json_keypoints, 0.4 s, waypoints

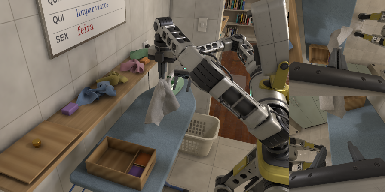R 430 -165 1057, 4 76 -65, 100 -5 0, 61. L 473 62 1227, 1 0 -100, -99 12 -1, 2. Base. Camera 236 941 1653, 30 -81 -50, -94 -33 -2
{"right": {"points": [425.5, -256.9, 1134.9, 390.1, -163.3, 1057.5, 470.6, -167.7, 1057.3]}, "left": {"points": [472.1, 62.7, 1347.1, 462.2, 63.4, 1226.9, 484.4, 60.9, 1227.2]}, "base": [0.0, 0.0, 0.000]}

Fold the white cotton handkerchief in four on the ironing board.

{"left": {"points": [474.5, 60.7, 1347.0, 463.6, 64.3, 1227.0, 487.1, 56.7, 1227.1]}}
